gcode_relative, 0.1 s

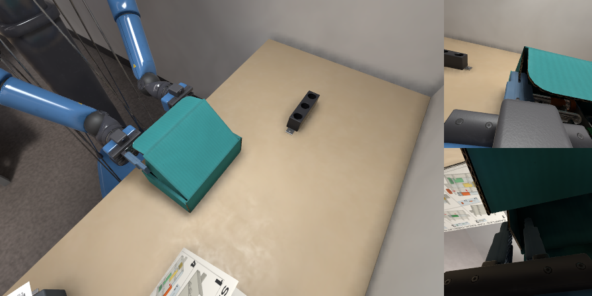R 475 -107 121, 100 -3 3, 3 100 4, 22. L 476 110 121, 100 3 3, 3 -100 3, 2. Base. Camera 801 -211 617, -34 42 -84, 80 60 -3

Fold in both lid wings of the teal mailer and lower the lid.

T1 G91 G1 X-10.7 Y-0.1 Z-0.5
T2 G91 G1 X0.0 Y0.0 Z0.0 A0.0 B0.0 C0.0 S0.0
